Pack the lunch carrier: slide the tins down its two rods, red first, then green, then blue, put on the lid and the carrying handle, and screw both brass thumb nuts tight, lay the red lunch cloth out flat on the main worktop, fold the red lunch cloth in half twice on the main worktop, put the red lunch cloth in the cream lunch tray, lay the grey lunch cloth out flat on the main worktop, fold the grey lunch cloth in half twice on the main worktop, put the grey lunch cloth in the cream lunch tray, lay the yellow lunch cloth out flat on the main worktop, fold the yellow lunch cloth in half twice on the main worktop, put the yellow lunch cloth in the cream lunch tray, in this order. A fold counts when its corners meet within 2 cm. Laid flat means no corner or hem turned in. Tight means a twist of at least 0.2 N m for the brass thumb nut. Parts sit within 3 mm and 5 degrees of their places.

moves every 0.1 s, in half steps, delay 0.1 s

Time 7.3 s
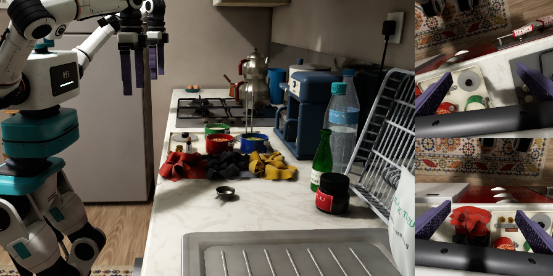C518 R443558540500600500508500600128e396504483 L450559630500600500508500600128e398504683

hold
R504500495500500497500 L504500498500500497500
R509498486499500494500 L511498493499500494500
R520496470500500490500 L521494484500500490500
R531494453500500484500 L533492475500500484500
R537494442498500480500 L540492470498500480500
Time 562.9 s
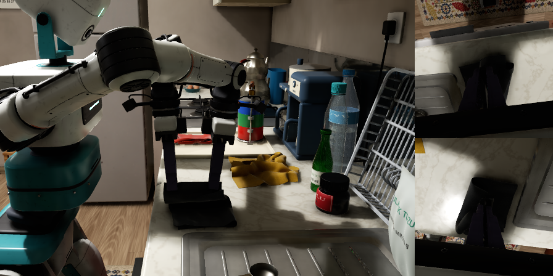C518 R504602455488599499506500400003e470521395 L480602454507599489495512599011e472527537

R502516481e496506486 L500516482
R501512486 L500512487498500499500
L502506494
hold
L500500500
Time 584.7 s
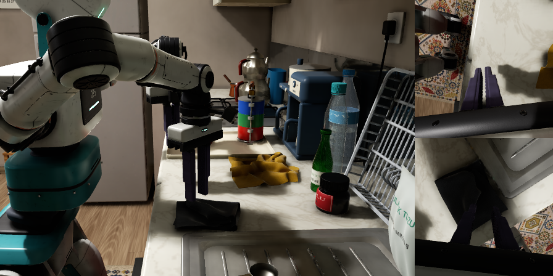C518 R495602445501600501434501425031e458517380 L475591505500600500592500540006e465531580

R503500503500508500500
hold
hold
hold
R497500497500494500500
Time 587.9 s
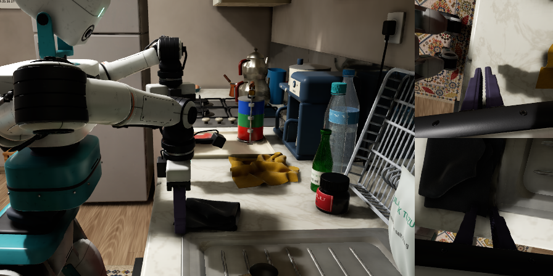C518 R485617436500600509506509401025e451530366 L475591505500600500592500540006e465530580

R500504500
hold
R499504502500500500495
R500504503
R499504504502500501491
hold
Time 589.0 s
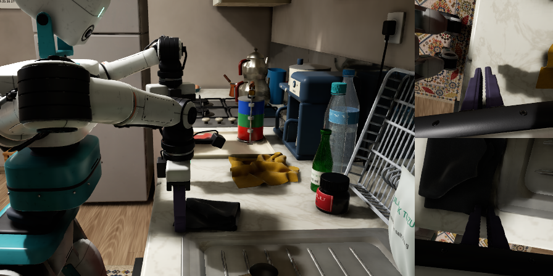C518 R485617437500600508506508400012e452530367 L475591505500600500592500540006e465530580

hold
R500502503502498501496
hold
hold
hold
hold
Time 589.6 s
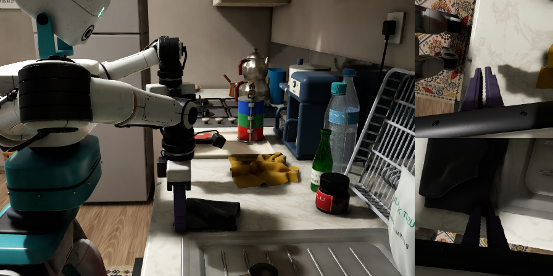C518 R485617437499600508507508401007e452530367 L475591505500600500592500540006e465530580

R500502500
R500502500500500500495
hold
hold
R500502497
hold
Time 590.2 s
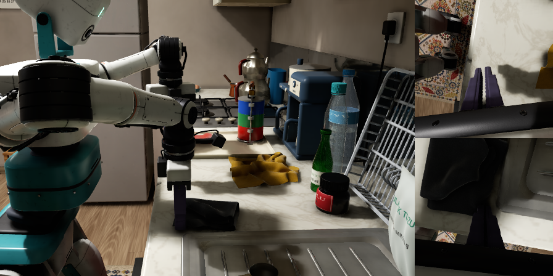C518 R485617437499600509507509401002e452530367 L475591505500600500592500540006e465530580

hold
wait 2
R499494502 L500500503
R499486504 L502500504500502500500
R500474510498502499500 L499498507497504500500
R500466516497502500500 L498498509496504499500
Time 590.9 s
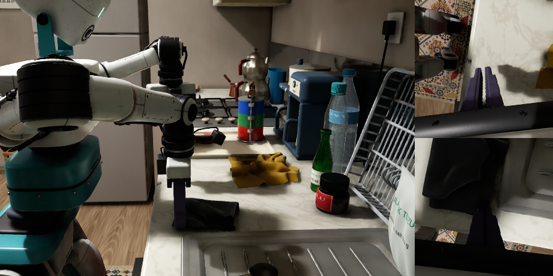C518 R485615438499600508506508401002e452530367 L475591506500600499592500539006e465531580

R500464518 L498500512496504499500
R500466518 L500500513496504499500
R502466520499500502500 L500500513496506499500
R504466521 L500500513496506499500
R504466524499500502500 L499500514496506499500
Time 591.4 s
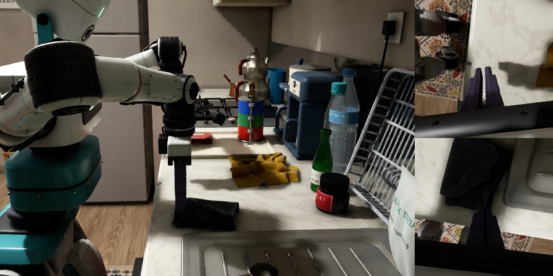C518 R485605443499600506506507400002e454525371 L475591509501600495594501534006e462533586

R503466525 L499500514495506496500
R503468528499500502500 L499500517495506496500
R504472529499500502500 L499500517495506496500
R504476529497500503500e513478531 L500500516494506498500
R504482529e513480531 L499500517496506499500
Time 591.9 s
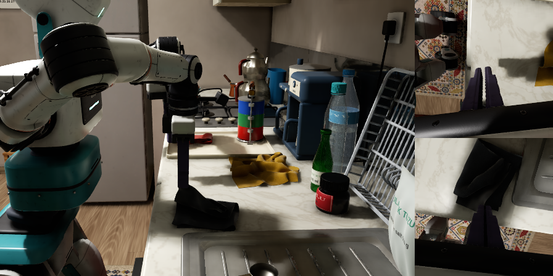C518 R487597450497600505506505400002e457520378 L475591513504599490596499529006e458535592

R505488532e514486530 L498500519497506497500
R504490534e516488531 L497502516495506496500
R505492535500500503500e516490534 L497502516495508496500
R505494538 L498502519495508496500
R507496539 L495504519495506496500
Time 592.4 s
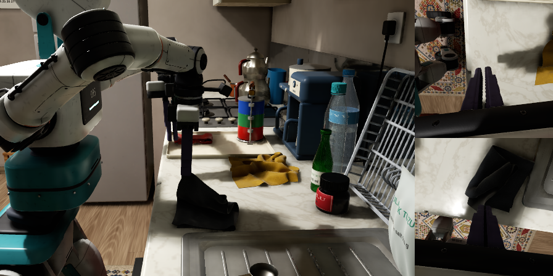C518 R488594459495600504505505400002e461515387 L474591518506599485597498523006e453538599

R507494542500500500500 L495504516495506496500
R506496541 L496504515495508496500
R507498539498500499500 L496502515495508496500
R508502538499500502500 L496502512497506497500
R507506539 L497502507497504497500
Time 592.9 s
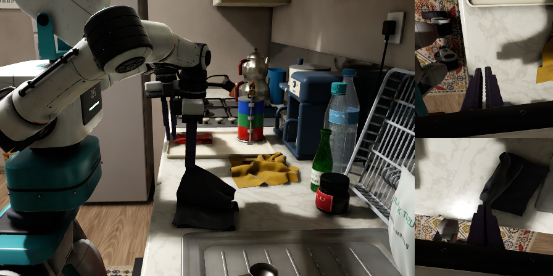C518 R490593470495600503505504400002e466514397 L473592523508598480599495516006e446541606

R508514540 L498504506497504497500
R507520542500500500500 L497504507497504497500
R507526542500500503500 L497502507497504497500
R508528540 L498502506498504496500
R509526536 L497502503498506496500
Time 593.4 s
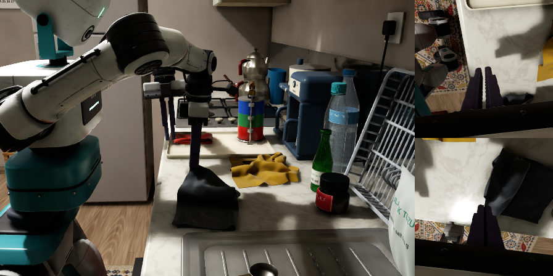C518 R492598482492600503505503400002e472516409 L472593525510597477599493513006e442543609

R510522529500500500500 L497502503
R509516518502500501500 L497502503497504497500
R511510509502500504500 L500502500
R516496503503500505500 L501504496498502496500
R521484496503498505500 L505504491e501492498
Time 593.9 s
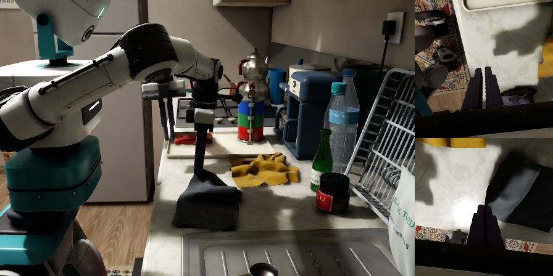C518 R494602487490599504505504400002e475520416 L472593525512596475599490509006e439545611

R528476491505500507500 L507504488500500497500e508490493
R533472488507500508500 L510502485500498497500e512498494
R534476486505500507500 L511504483497498497500
R533482488505500507500 L509504482
R530488488507498508500 L508504484500500497500
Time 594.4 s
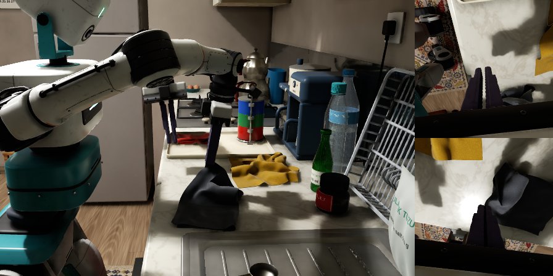C518 R503596485484598509505510401002e476522414 L474595521515595474599487510006e442544610

R528492484507498508500 L509504482500500497500
R528496479507498508500 L508504481498498496500
R529496477507500508500 L507502482
R529498474507500508500 L507502482
R524498473507498508500 L508504481498500499500
